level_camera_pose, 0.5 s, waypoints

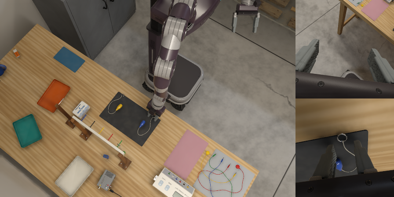R 13 1525 440, -18 95 -25, 81 0 -59, 36. L 473 1164 787, -2 67 -74, -100 0 2, 94. Base. Camera 1554, -1 94 34, 100 1 0
R503881360482595475581500441036 L618791447498567426400500502094 B500500500

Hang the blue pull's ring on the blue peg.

R503884361482595475581500441025
